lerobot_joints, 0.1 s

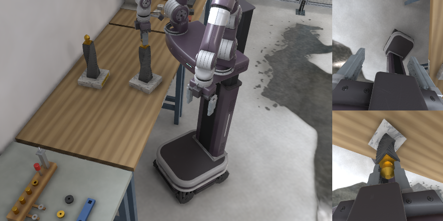R joints 6 -10 14 147 -1 29 9, 242 -210 294, 0 -1 -100, -26 -97 0, 29. L joints 35 5 10 124 0 41 -18, 302 358 322, 1 0 -100, 29 -96 0, 94. Torso joints 852. Base. Camera 928 1070 1224, -39 -59 -71, -85 53 2
{"right_j1.pos": 6.5, "right_j2.pos": -9.9, "right_j3.pos": 14.3, "right_j4.pos": 146.6, "right_j5.pos": -0.5, "right_j6.pos": 28.8, "right_j7.pos": 8.9, "right_grip.pos": 31, "left_j1.pos": 35.2, "left_j2.pos": 5.2, "left_j3.pos": 9.8, "left_j4.pos": 123.9, "left_j5.pos": 0.3, "left_j6.pos": 40.7, "left_j7.pos": -18.4, "left_grip.pos": 100, "t1.pos": 851.8, "forward.pos": 0.0, "left.pos": 0.0, "turn_left.pos": 0.0}

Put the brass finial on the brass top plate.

{"right_j1.pos": 6.2, "right_j2.pos": -10.1, "right_j3.pos": 14.6, "right_j4.pos": 146.6, "right_j5.pos": -0.7, "right_j6.pos": 28.9, "right_j7.pos": 37.8, "right_grip.pos": 21, "left_j1.pos": 35.2, "left_j2.pos": 5.2, "left_j3.pos": 9.8, "left_j4.pos": 123.9, "left_j5.pos": 0.4, "left_j6.pos": 40.7, "left_j7.pos": -18.4, "left_grip.pos": 100, "t1.pos": 851.8, "forward.pos": 0.0, "left.pos": 0.1, "turn_left.pos": 0.0}
